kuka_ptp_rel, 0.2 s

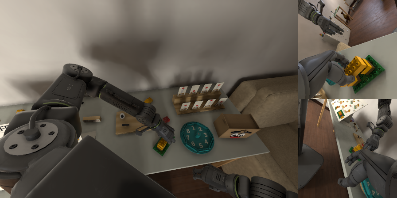R joints 90 60 -137 139 -133 24 -173, 264 -121 846, -1 0 -100, 7 100 0, 47, tips 13 9 104, 20 68 105, 5 69 105, -9 34 55, -18 32 50. L joints 70 53 -110 125 56 -30 -19, 351 80 828, 24 -3 -97, 11 99 0, 26, tips 13 -19 104, 20 -57 105, 5 -58 105, -8 -36 47, -17 -32 46. Torso joints 741. Base. Head 31 50. Camera 119 39 1406, 55 33 -77, 52 -86 0

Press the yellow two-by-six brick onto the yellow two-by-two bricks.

L: PTP_REL {A1 -0.27, A2 -0.09, A3 0.01, A4 -0.19, A5 -0.23, A6 0.12, A7 0.02}
L: GRIP(11.4)
